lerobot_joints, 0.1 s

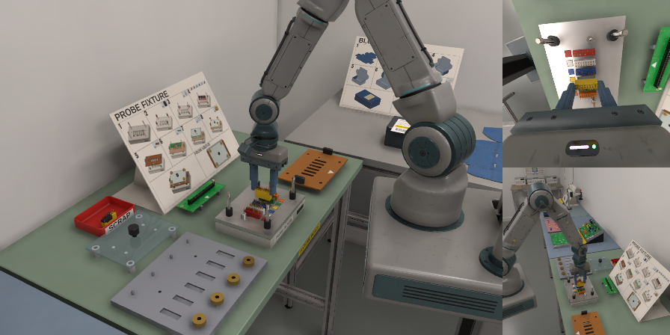R joints 31 31 21 127 -25 26 -66, 444 -87 93, 0 1 -100, 97 -23 0, 43. Torso joints 610. Base. Camera 203 920 725, 23 -84 -48, -96 -26 0
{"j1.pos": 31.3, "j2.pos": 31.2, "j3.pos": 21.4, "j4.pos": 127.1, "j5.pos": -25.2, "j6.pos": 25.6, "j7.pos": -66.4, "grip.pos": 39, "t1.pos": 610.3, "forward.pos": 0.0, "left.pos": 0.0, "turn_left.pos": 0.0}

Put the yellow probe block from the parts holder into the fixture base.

{"j1.pos": 31.2, "j2.pos": 31.5, "j3.pos": 21.2, "j4.pos": 127.2, "j5.pos": -25.4, "j6.pos": 25.3, "j7.pos": -66.2, "grip.pos": 27, "t1.pos": 610.3, "forward.pos": 0.0, "left.pos": 0.0, "turn_left.pos": 0.0}
